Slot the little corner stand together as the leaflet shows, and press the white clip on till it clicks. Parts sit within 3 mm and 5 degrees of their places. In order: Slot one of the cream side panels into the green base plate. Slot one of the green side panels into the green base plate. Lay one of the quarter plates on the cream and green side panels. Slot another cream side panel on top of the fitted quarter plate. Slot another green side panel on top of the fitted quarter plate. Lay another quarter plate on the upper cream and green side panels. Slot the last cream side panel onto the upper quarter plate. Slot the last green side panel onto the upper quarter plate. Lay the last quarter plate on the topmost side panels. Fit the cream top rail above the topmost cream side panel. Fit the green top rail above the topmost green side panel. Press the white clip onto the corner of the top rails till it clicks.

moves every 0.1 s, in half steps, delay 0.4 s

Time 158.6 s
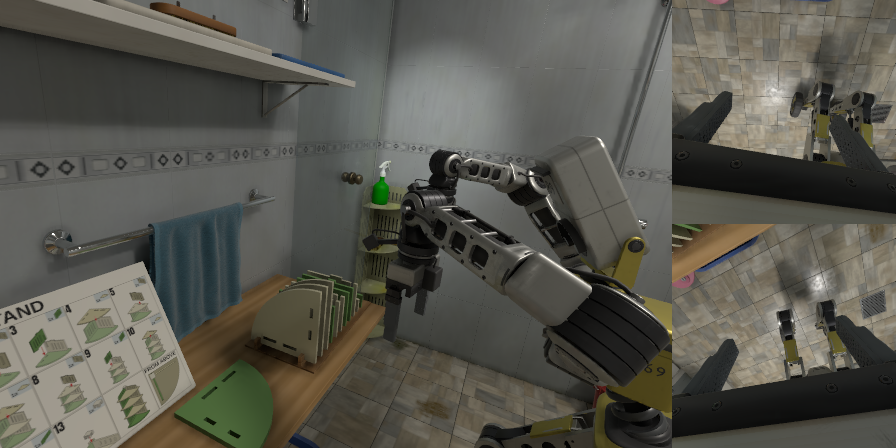C517 R568581467500600500561500579110e634540493 L540593394500600500561500580110e577554334

hold
R500496500 L500498500
R500490500e500490500 L500490500e500490500
R500478500e500478500 L500478500e500478500
R500468500e500466500 L500468500e500466500
R500460500e500460500 L500460500e500460500
R500452500e500456498 L500450500e500454502
R500448500e499456496 L500448500e500452502
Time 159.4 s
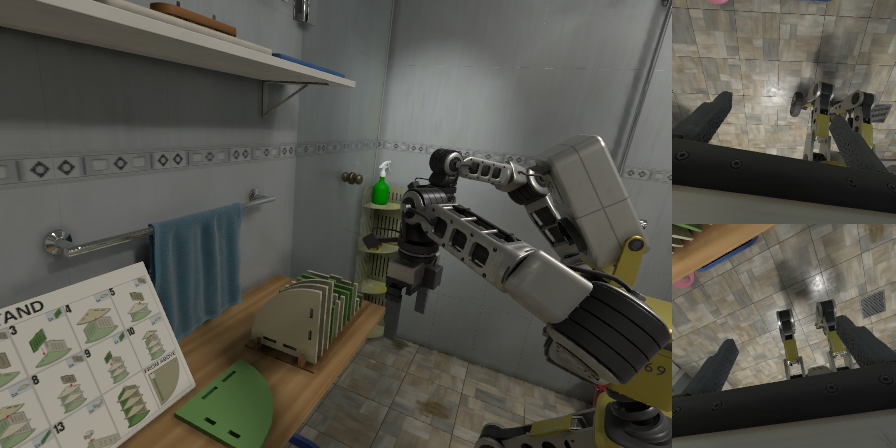C517 R568579467500600500561500579110e634538493 L540590394500600500561500580110e577552334

R500450500e500456498 L500452500e500454502
R500456498e500458500 L500456500e500456500
R500460500e500458500 L500458500e500458500
R500458500e500458500 L500458500e500458500
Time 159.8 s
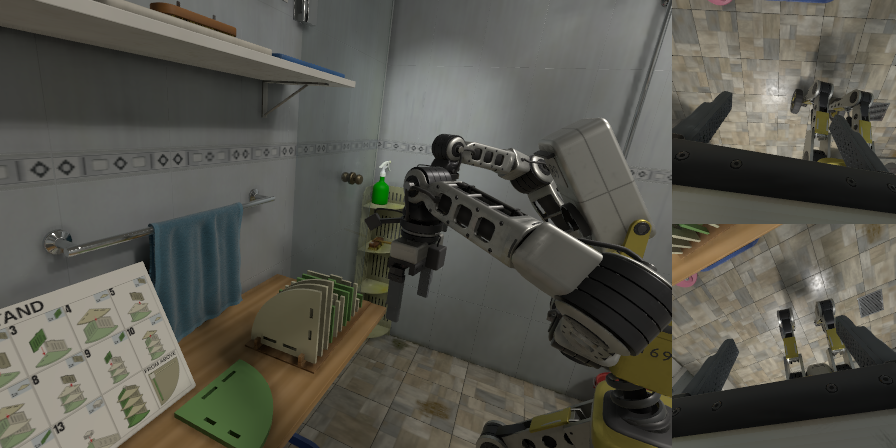C517 R568569467500600500561500579110e634529492 L540580394500600500561500579110e577542334

R500456500e500458500 L500456500e500456500
R500458500e500458500 L500458500e500458500
R500460500e500458500 L500460500e500460500
R500460500e500458500 L500462500e500460500
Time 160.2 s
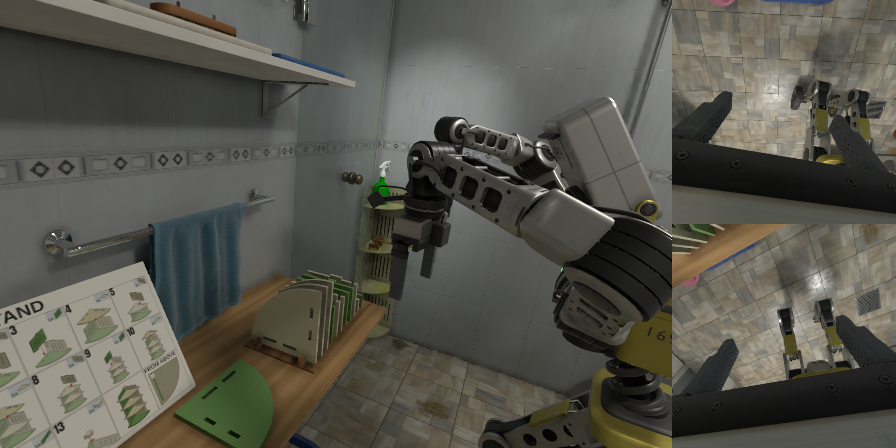C517 R568559467500600500561500580110e634519492 L540571394500600500561500579110e577533335

R500460500e500458500 L500460500e500458500
R500458500e500458500 L500458500e500458500
R500458500e500458500 L500458500e500458500
R500460500e500458502 L500460500e500460500
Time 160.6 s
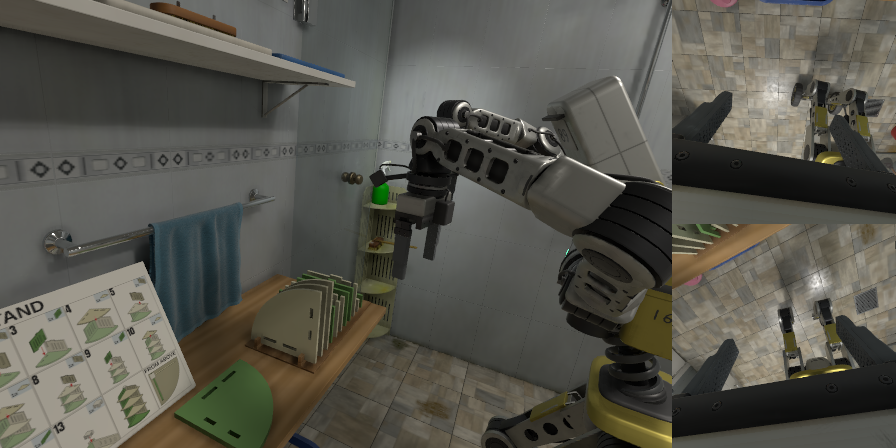C517 R568550467500600500561500579110e634510492 L540562394500600500561500579110e577524335

R500460500e500458500 L500458500e500458500
R500458500e500458500 L500458500e500458500
R500458500e500458500 L500460500e500458500
R500458500e500458500 L500460500e500458500
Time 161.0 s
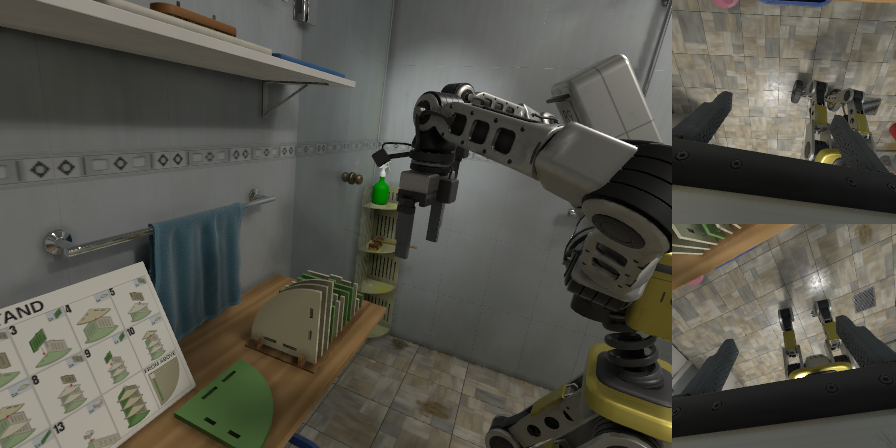C517 R568541467500600500561500579110e634501492 L540553394500600500561500579110e577515335

R500462500e500460502 L500462500e498460499
R500470500e501460504 L500468500e497464497
R500482500e501470504 L500480500e497476497
R500492500e500486502
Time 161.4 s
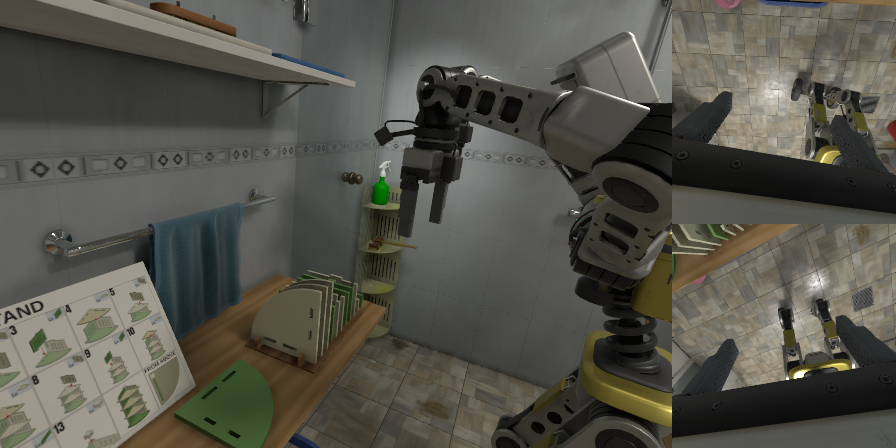C517 R568532467500600500561500579110e634492492 L540544394500600500561500579110e577506334

L500498500
hold
hold
hold
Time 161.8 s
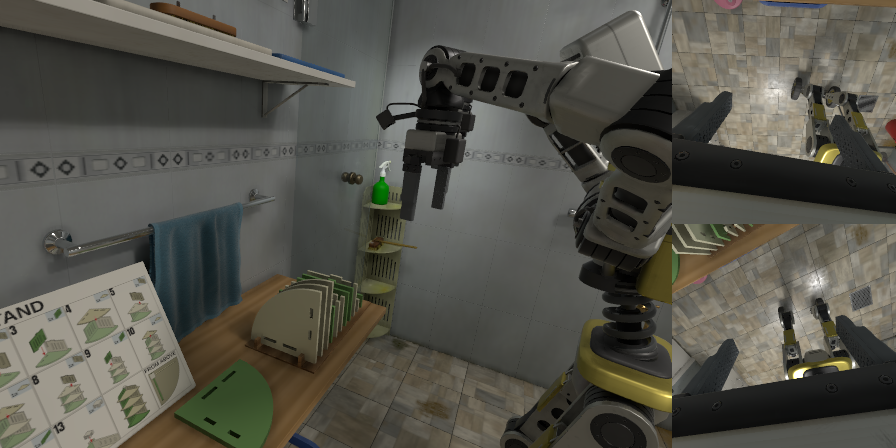C517 R568528467500600500561500579110e634486493 L540540394500600500561500579110e577501334

hold
B507500500
B520500500
B535500499
B548500499
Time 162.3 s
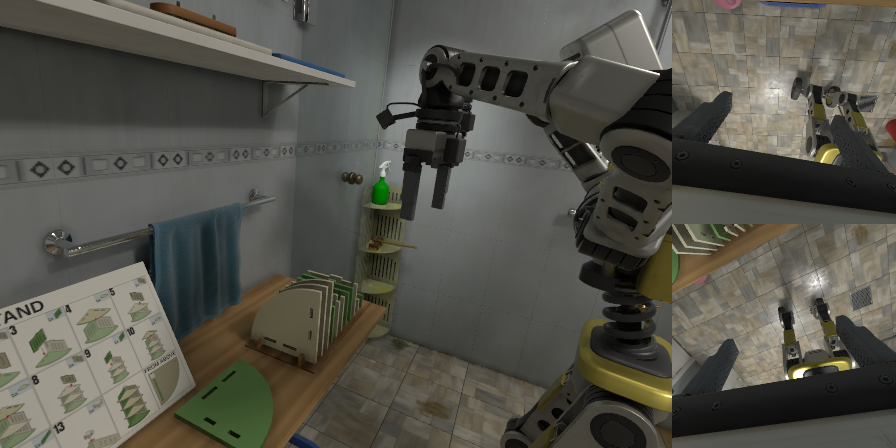C517 R568528467500600500561500579110e634486493 L540540394500600500561500579110e577501334

B557500499
B560500499
B559500499
B554500499
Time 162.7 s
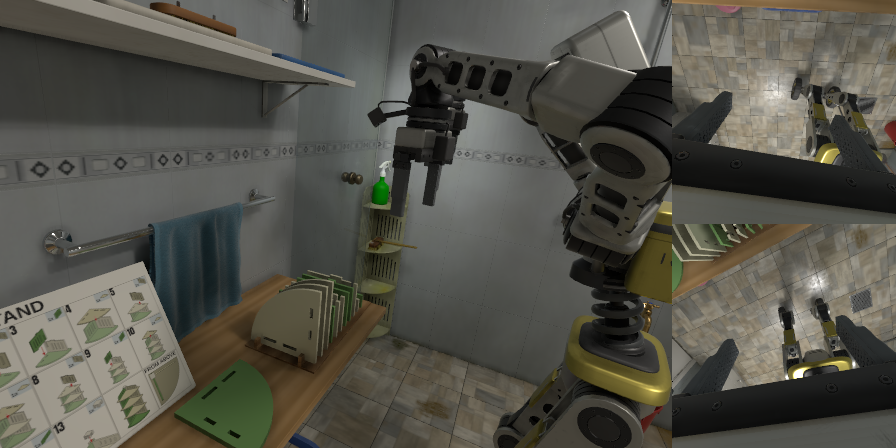C517 R561528473500600500561500579110e624486501 L532540400500600500561500579110e566501342

B544500499
B531500499
B516500500
hold
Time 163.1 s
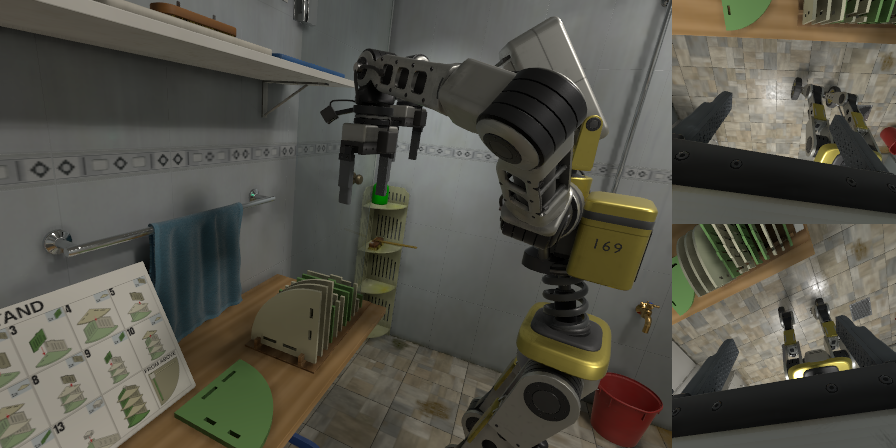C517 R540528489500600500561500579110e604486516 L511540416500600500561500579110e546501358

hold
hold
hold
hold
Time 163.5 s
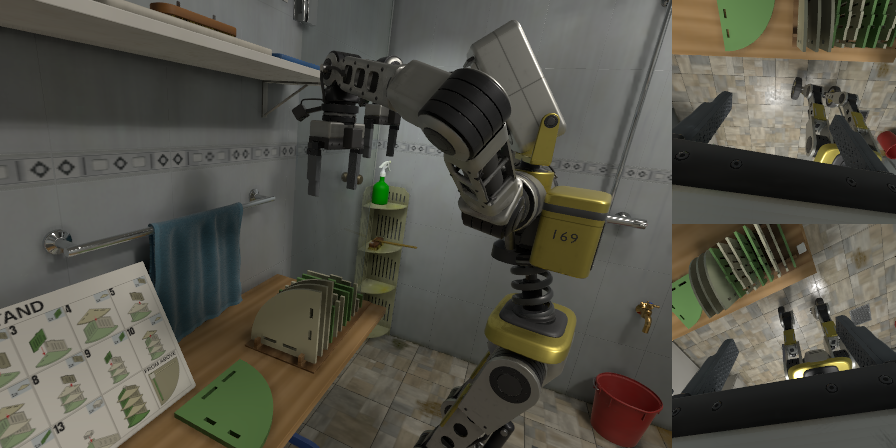C517 R531528496500600500561500579110e597486522 L502540423500600500561500579110e539501363

hold
hold
E502502
E515510
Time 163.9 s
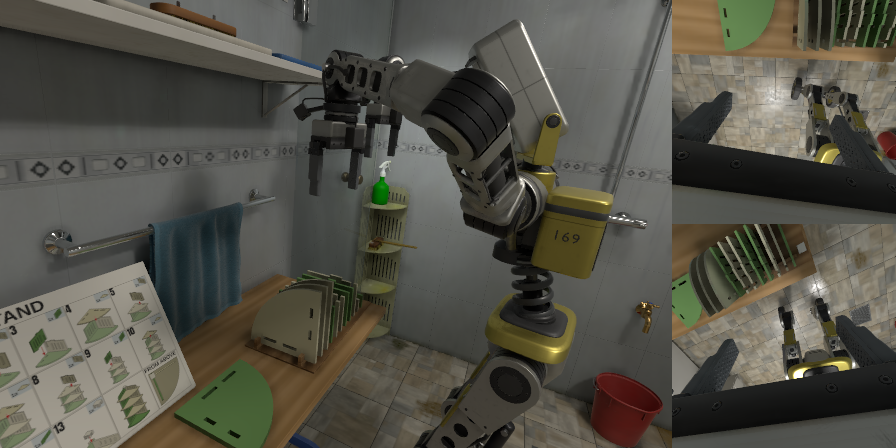C517 R532528496500600500561500579110e598486521 L503540423500600500561500579110e539501363

E530520
E536523
E527517
hold
hold
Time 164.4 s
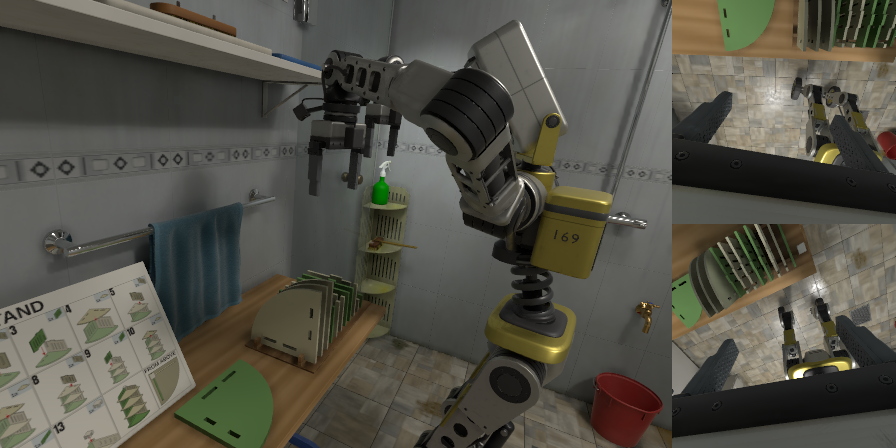C517 R532528496500600500561500579110e598486521 L503540423500600500561500579110e539501363

hold
hold
hold
hold
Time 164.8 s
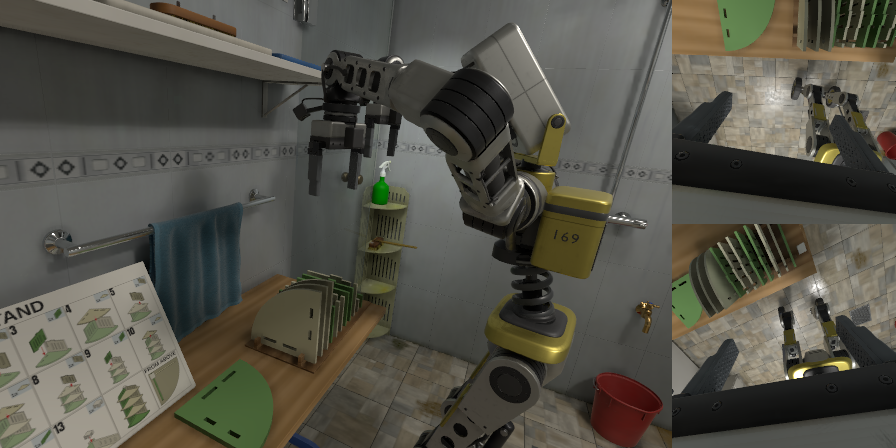C517 R532528496500600500561500579110e598486521 L503540423500600500561500579110e539501363

hold
L500500498
L498502496502500500500
L497506492506498497500e503510490
L495508488508498497500e507514485
L495510486510498497500e506520481
L492514485512498497500e506526479
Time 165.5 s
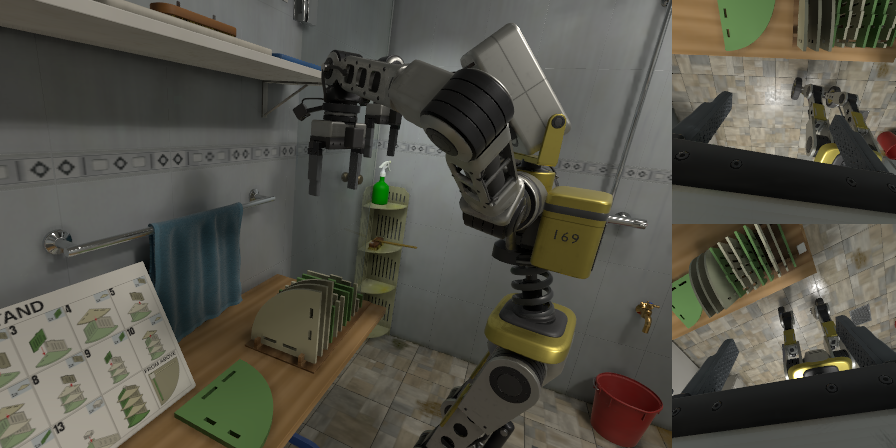C517 R532528496500600500561500579110e598486521 L503540422500600500561500579110e539502362

L492518485514498495500e506532477
L493522487516498494500e504536478
L493526489518498494500e504542476
L493528493520502494500e500546478
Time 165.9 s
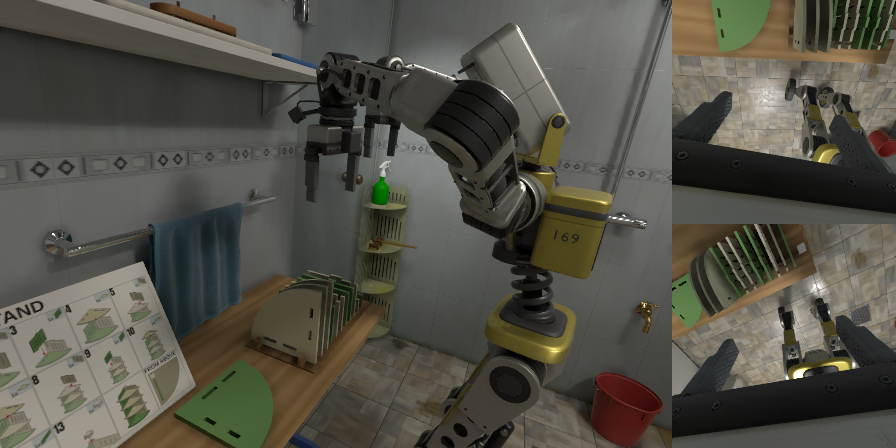C517 R532528496500600500561500579110e598486521 L501542420502600508560492580110e541506359

L494532501519504492500e496548482
L493534509521506492500e491552487
L494536517521508494500e487556491
L496536524521512494500e483556496
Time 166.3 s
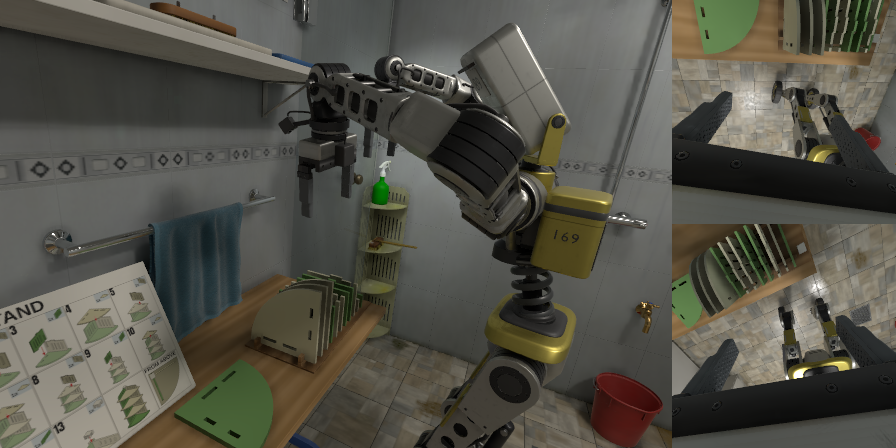C517 R532528496500600500561500579110e598486521 L500547417507598521559479578110e541515354

L497536532520516494500e478552502
L498532542520518494500e473548509
L501530550518518496500e469544513
L504528556514518497500e464540520
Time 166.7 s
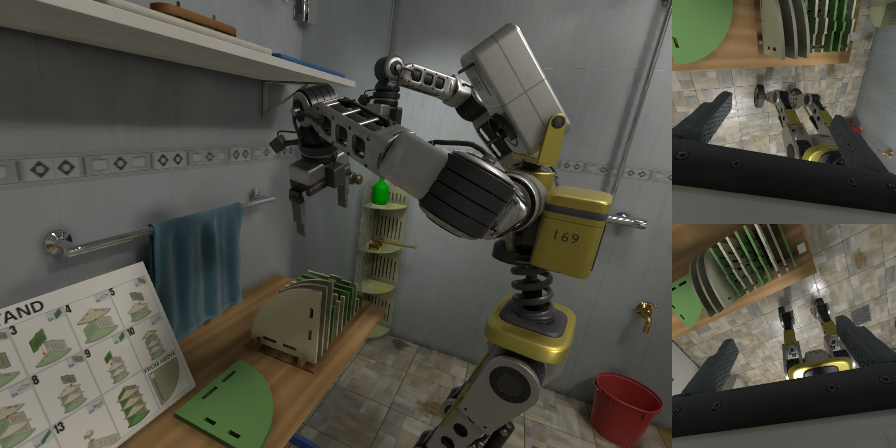C517 R532528496500600500561500579110e598487521 L499555421514592535562464570110e539526352

L502530560505514493500
Re500500500 L494538565489500489500e439536554
L489538569475486488500e430528567
L489530573469480493500e431516577
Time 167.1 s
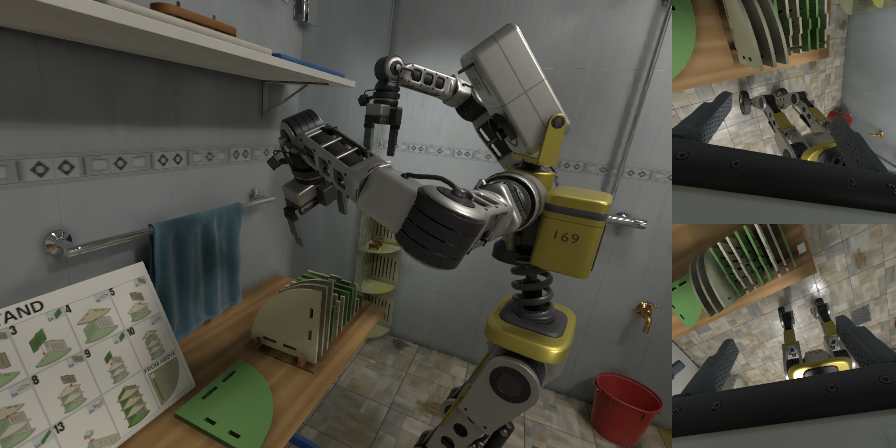C517 R532528496500600500561500579110e598486521 L499561431522587545569454556110e532536355

L491526569468480497500e439506578
L490518563468480505500e448494580
L492510559469480511500e457486575
Re500498502 L493504553473482513500e467480570
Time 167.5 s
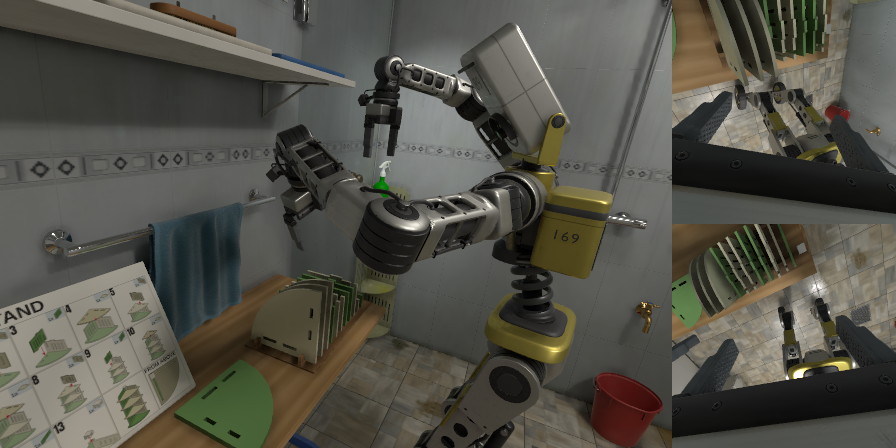C517 R532528496500600500561500579110e598486521 L497569445527590534562457566110e518542368

L493500547477482514500e474476565
L492496541479484516500e480478558
L491492535482486518500e485476552
L495492527485488516500
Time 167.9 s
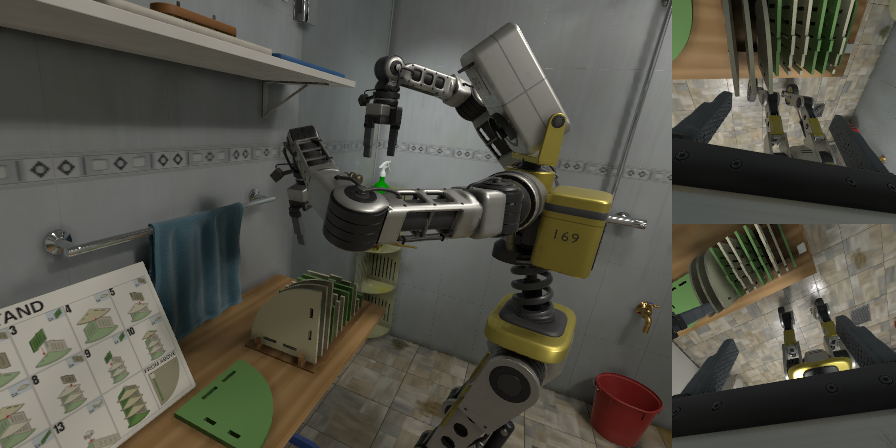C517 R532528496500600500561500579110e598486522 L495571458518597515553477581110e509539385

L496494520491490513500
L495496515493492509500
L497498508
L500498504498498502500
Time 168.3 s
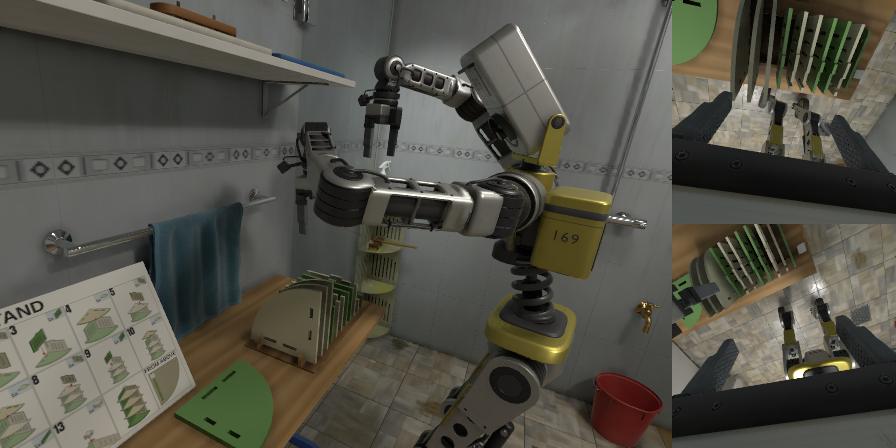C517 R532528496500600500561500579110e598487521 L494570466505600503546495589110e505535396

hold
L500500500
hold
R502500502 L500498502502500500460
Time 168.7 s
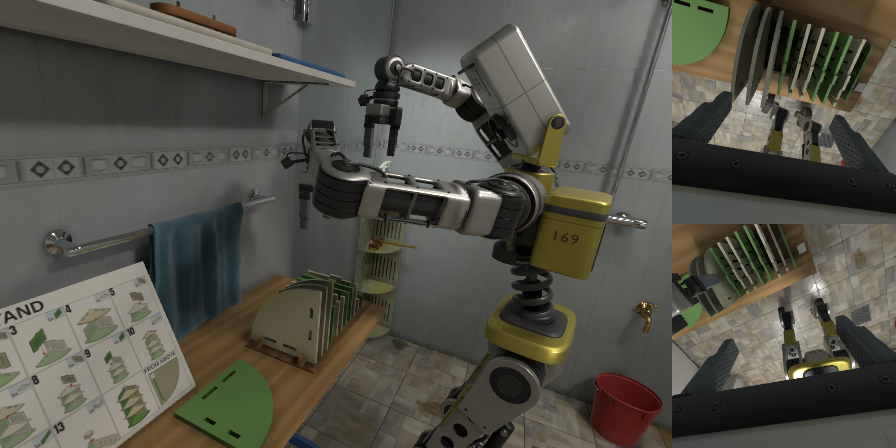C517 R532528496500600500561500579110e598487521 L493570468500600500542500591110e505533399

R515500511 L502484516504502504460
R534500523 L504472536509506507460
R558500540 L507488570512512515460
R574500553e573476563 L510518598512514519460e494496559
R582500560e583480564 L514554601508512515484
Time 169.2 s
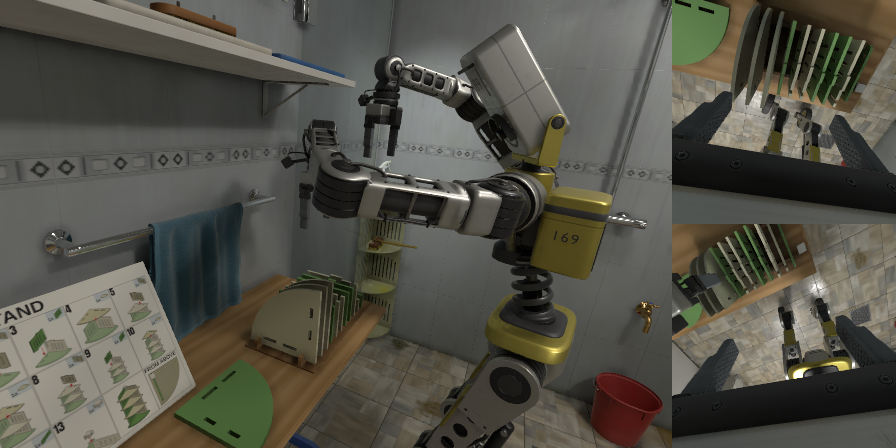C517 R532528496500600500561500579110e599486523 L493569468500600500542500591083e505533400

R584500560e585490562 L517580591503508508500
R582500556e580498556 L518600575498502500500
R573498551e573502547 L519608564495496492500
R554500539e554504533 L519614554493490489500
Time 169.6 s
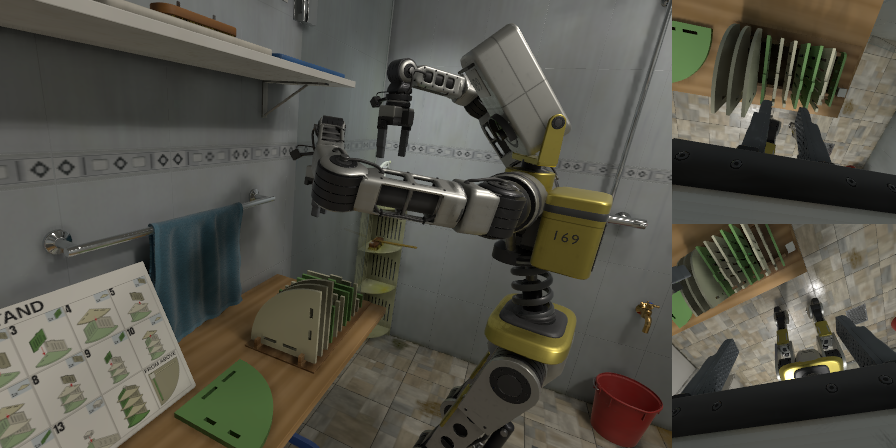C517 R545528505500600500561500579110e613482535 L495569484490599508550498587021e503533412

R535500525 L521616548493488487500
R515500511 L516614539495490486500
R504500502 L513608531495492490500
L508586519497494494500
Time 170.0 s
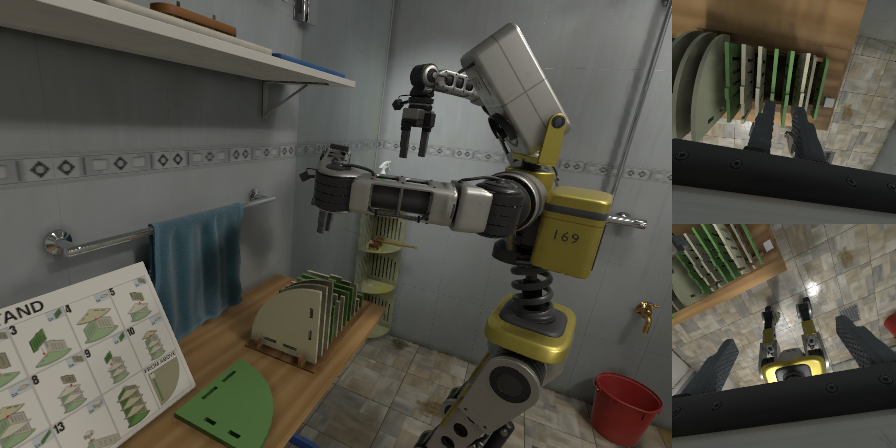C517 R561528516499600500561501579110e629482545 L499590500491599506550499587021e504541426

L505560510
L500530502
L500510500500500500500
hold
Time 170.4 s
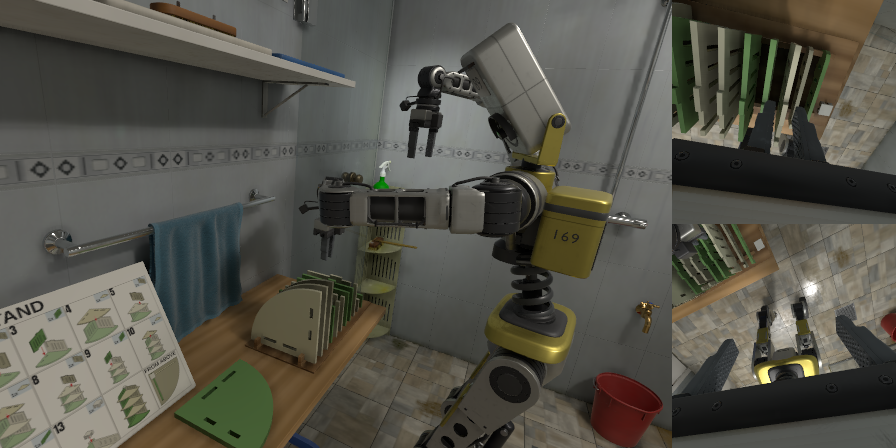C517 R565528518500600500561500579110e631482547 L502614508500600501544500590021e508553436

hold
L500520498
L498542498e504514504
L500552498e506520503
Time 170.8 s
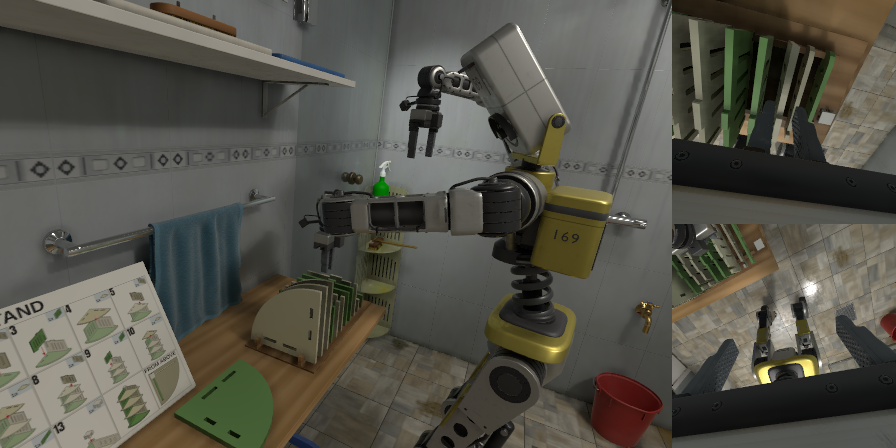C517 R565528518500600500561500579110e630482546 L502619508500600501543499590021e508555437

L500544500e507518505
L500528500
hold
hold
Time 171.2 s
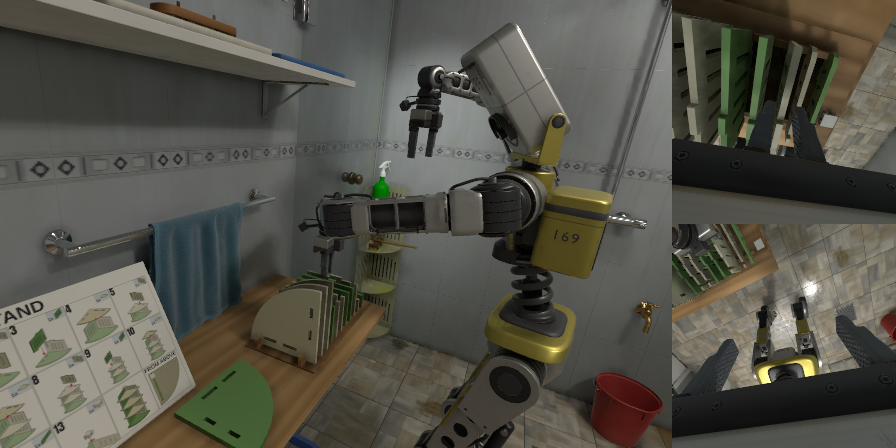C517 R565528518500600500561500579110e630482546 L502625508500600501543499590021e509558437

hold
L500500500500498500479
hold
hold
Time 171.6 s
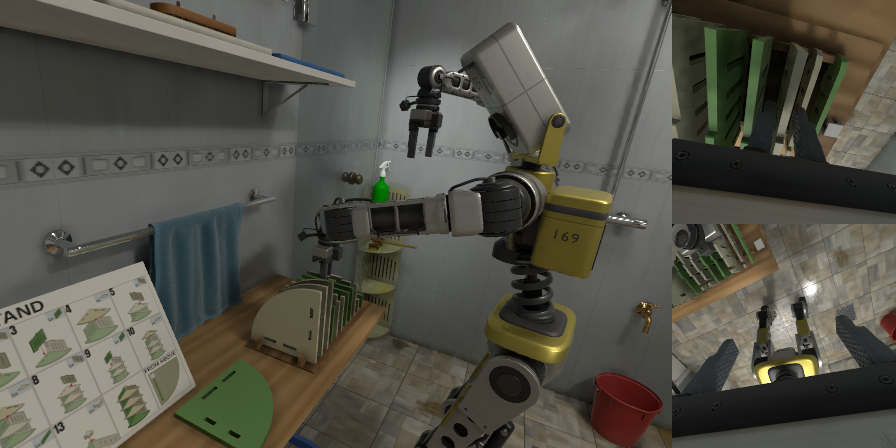C517 R565528518500600500561500579110e630482546 L502630508500600501543499590021e510559438

hold
L500492500
L500480500
L500464500
L500448500
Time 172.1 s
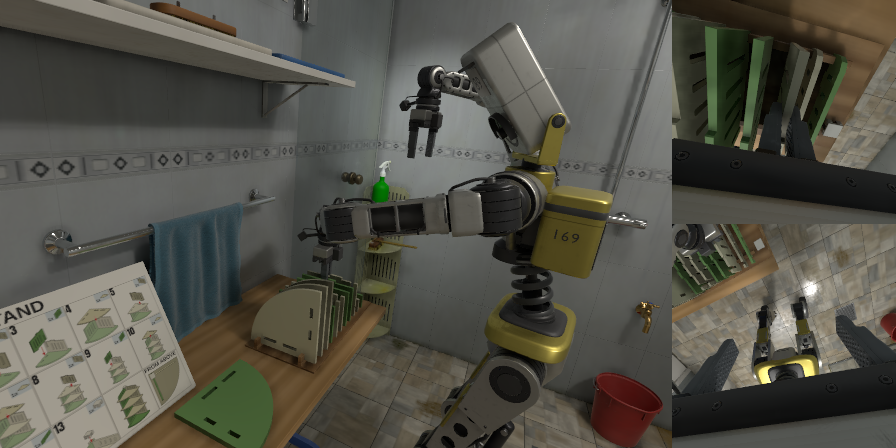C517 R565528518500600500561500579110e630482547 L502630508500600501542499591007e510559438

L498422498500502500500
L498394496500502498500
L491378487506506495500e483444472
L481376474511512491500e481444452
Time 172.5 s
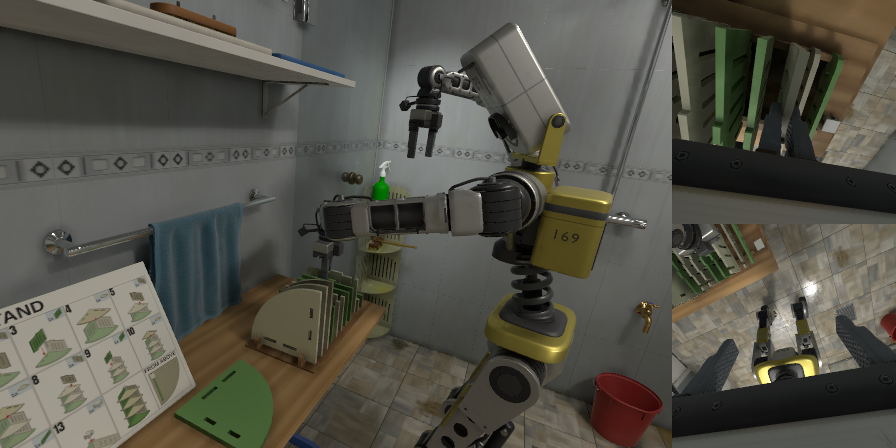C517 R564528518500600500561500579110e630482547 L502623508500600501542499591007e509556437

L468386457519520484500e481458434
L456400442524528478500e486478419
L446418427528534477500e491490410
L441434415532538477500e495494414
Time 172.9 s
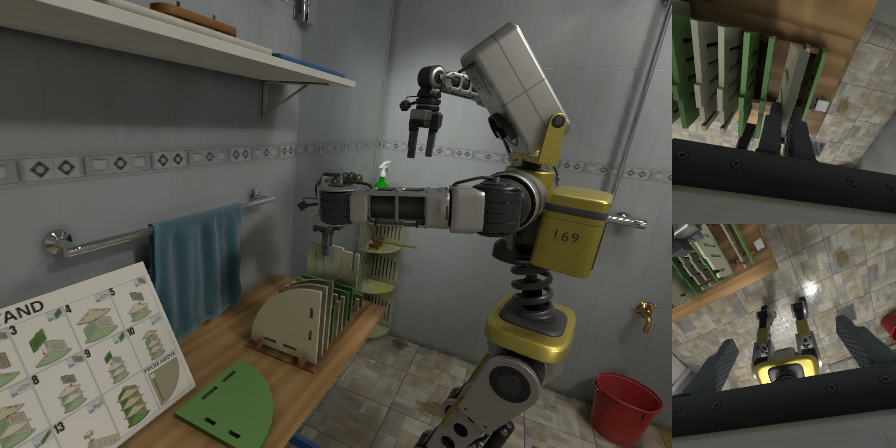C517 R565528519500600500561500579110e630482547 L500599505503600505546494588007e505545431

L437450408530544481500
L430466402525550491500
L427486397519554504500
L427504393512556515500
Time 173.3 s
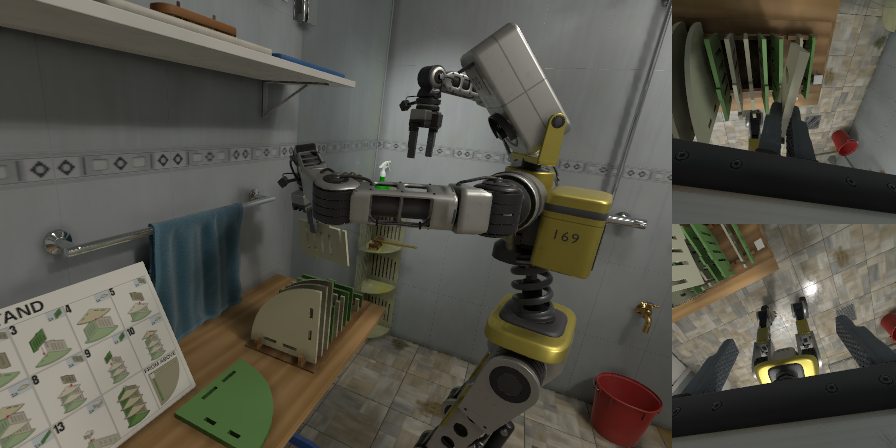C517 R565528518500600500561500579110e630483546 L490581490523595522563469572007e503542413

L427520391507556525500
L427536391503556532500e511498453
L431552394501554534500e511500451
L440564397499552532500
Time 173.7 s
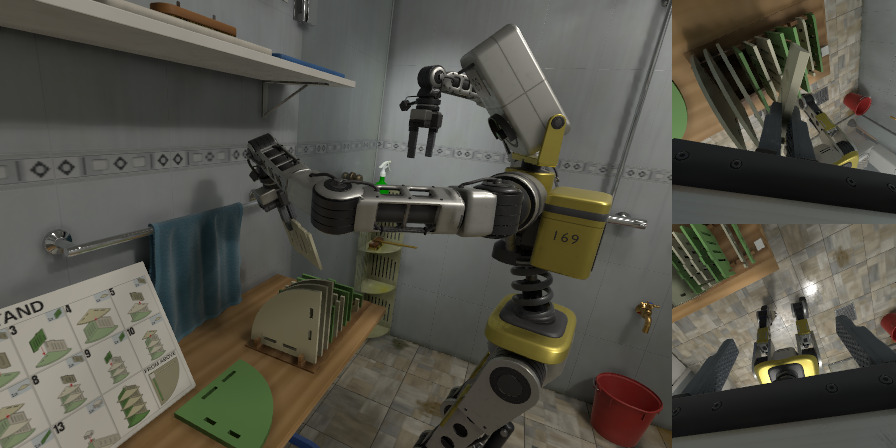C517 R564528518500600500561500579110e630483546 L474576468532591525584461538007e504542403

L448576401495550529500
L456586406492546523500
L463594411490542519500
L470600417488538519500
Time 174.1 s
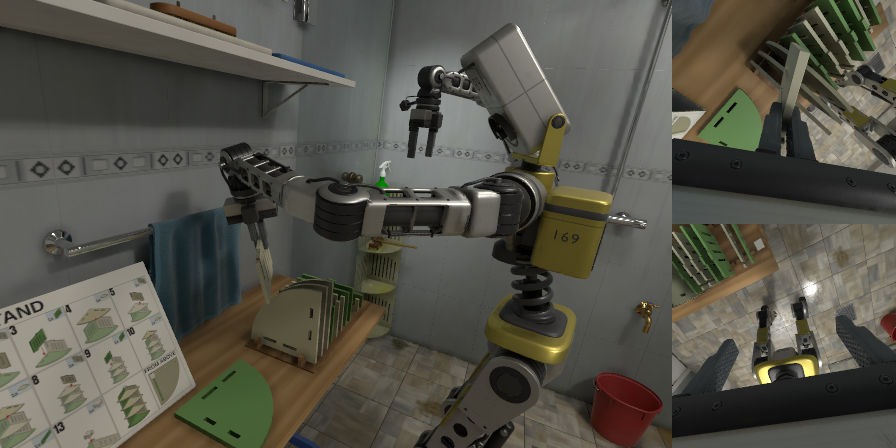C517 R565528518500600500561500579110e630483546 L460587446518597517598482501007e506543392

L475604426488534517500
L480604442491528513500
L484588459493520509500
L492562479
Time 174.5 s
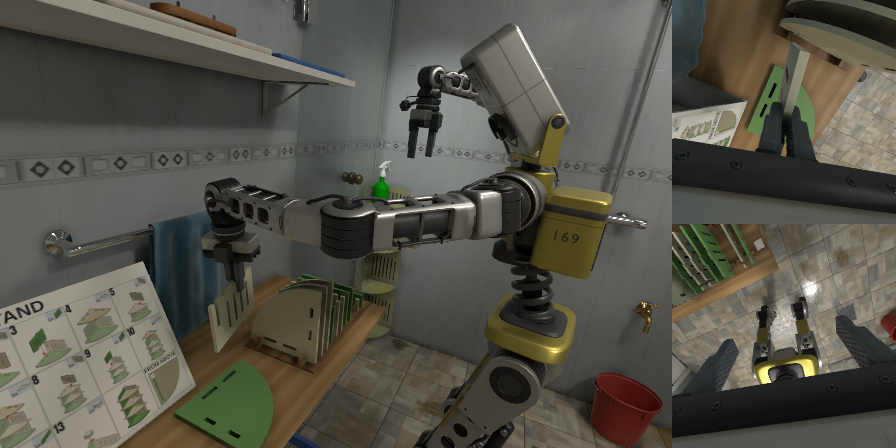C517 R564528518500600500561500579110e630483546 L452606427507600506596496471007e509548385

L497536494
L500514500
hold
hold
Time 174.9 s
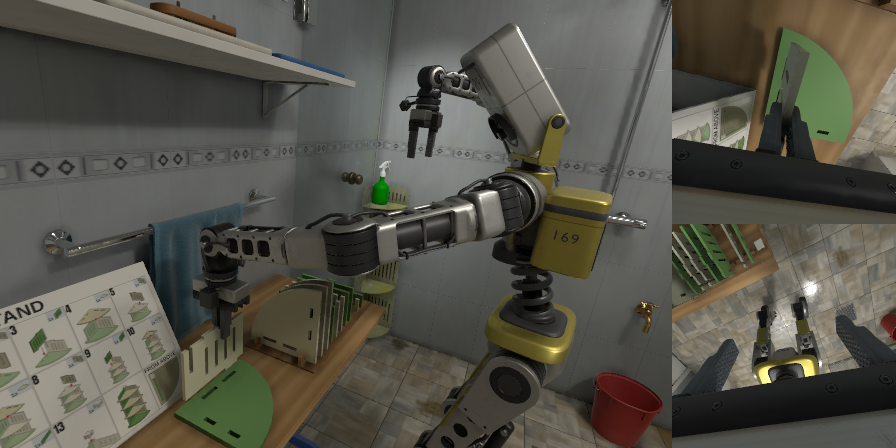C517 R564528518500600500561500579110e630483546 L448625417500600500590500457007e510554384

hold
L500506500
L500514500498502498500
L500518500e495502513
L500518500e497500508
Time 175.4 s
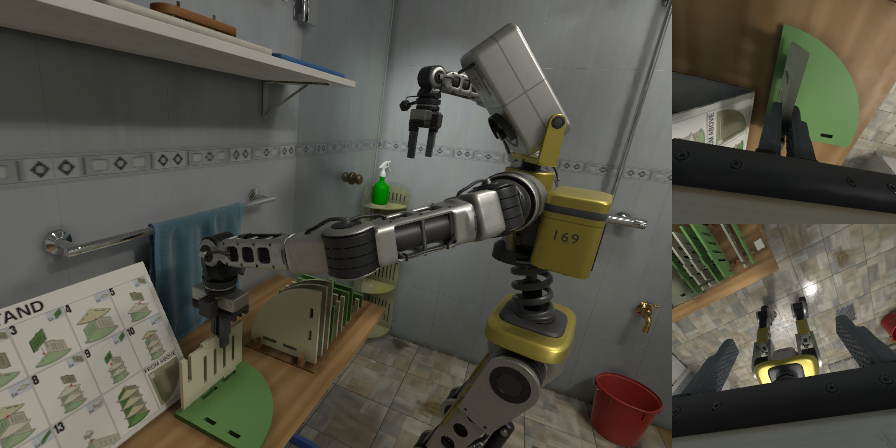C517 R565528518500600500561500579110e630483546 L448627417500600500590500457007e510555385

L500510500
hold
hold
L500500500500500500514
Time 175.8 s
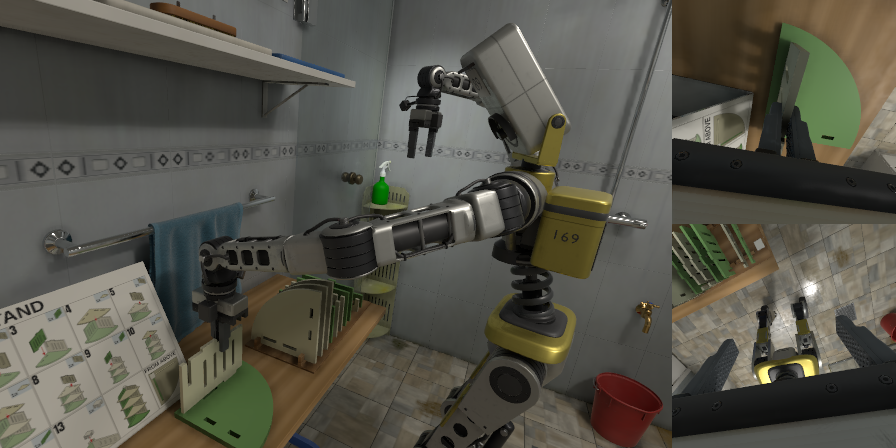C517 R564528518500600500561500579110e630482546 L448630417501600499590499456007e510555387

hold
L500500500
hold
L500494500
L500466500
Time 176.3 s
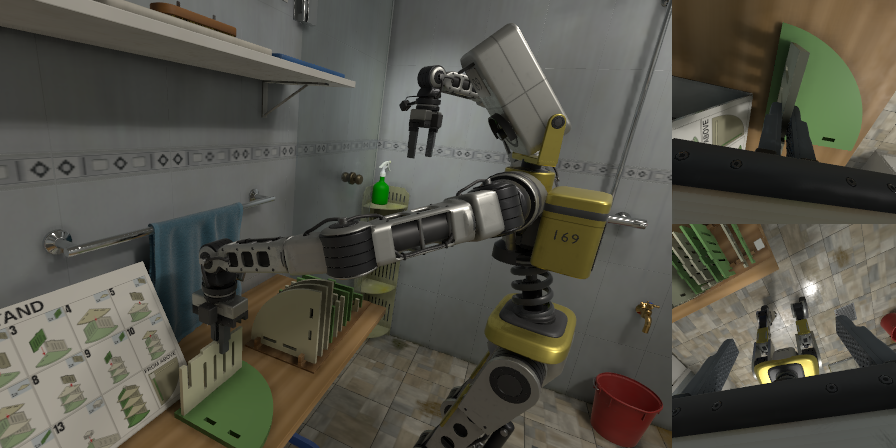C517 R565528518500600500561500579110e630483546 L448631417501600499590499456021e510556387

L500434504
L511410525502510500500
L525406550506524497500
L540420576508538495500
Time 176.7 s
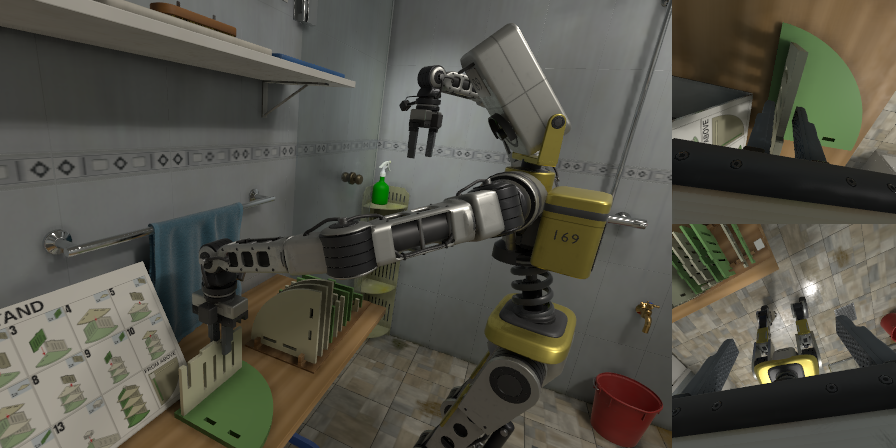C517 R564528518500600500561500579110e630483546 L448630417501600499590499456021e510554386

L552440595507546493500
L559460609505552493500e487488529
L561472610506556497500
L563480608504560500500
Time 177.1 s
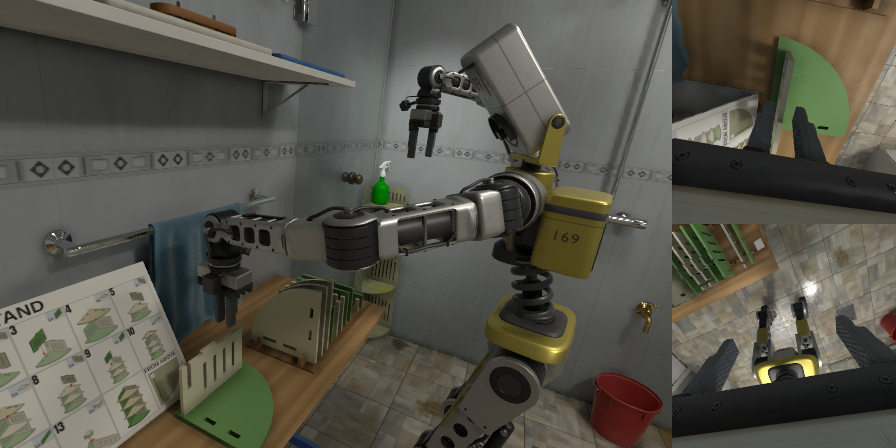C517 R565528518500600500561500579110e630483546 L452611424502600502584499446021e510549383

L565488606504562500500
L565494608502562502500
L567500608502562504500
L567508606500560504500
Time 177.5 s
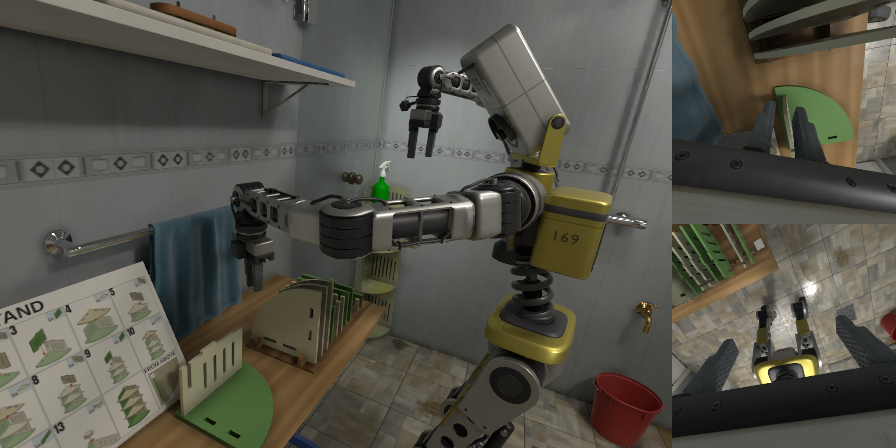C517 R565528518500600500561500579110e630483546 L464603447506600504557500418021e507548391

L567518604500558504500e492506579
L564530602500556504500
L564542598501552506500
L561554586501546506500
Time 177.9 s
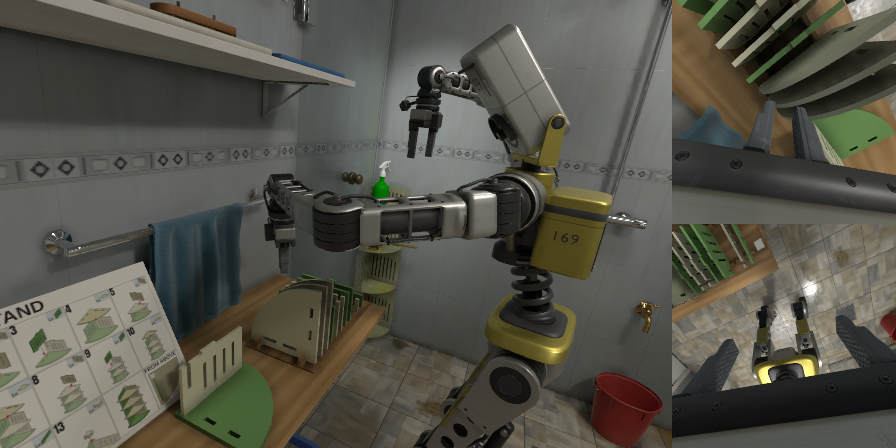C517 R565528518500600500561500579110e630483546 L478602470505600503514502401021e504550404

L552558575501538506500
L535552551500526504500
L519538528500514502500
L507520509
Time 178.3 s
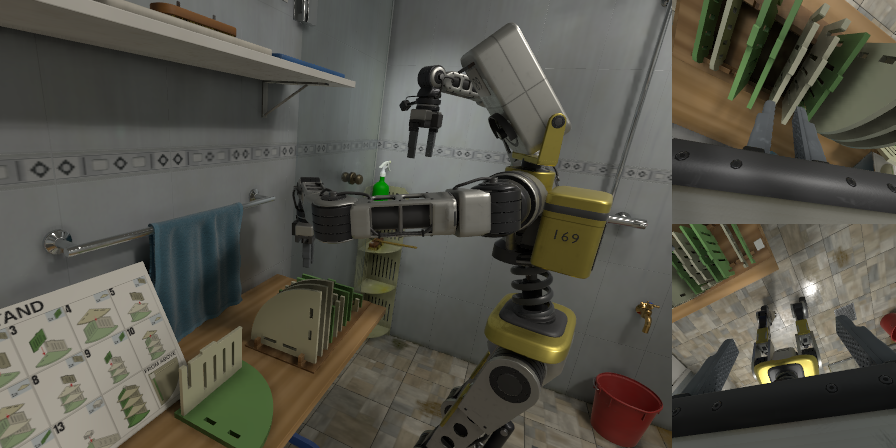C517 R565528518500600500561500579110e630482546 L492609491502600501474501404021e505553422

L502508502500502500500
hold
hold
hold
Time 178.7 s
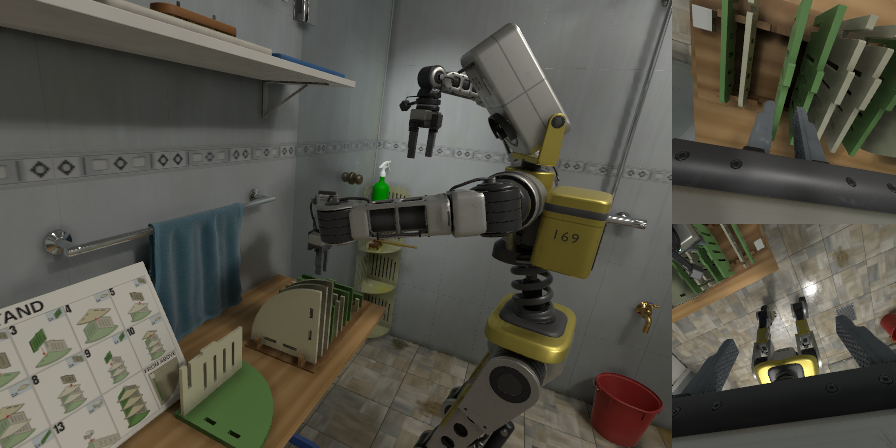C517 R565528518500600500561500579110e630482546 L499619501500600500458500409021e507557429

L500520500
L500542500
L500552500
L498544500
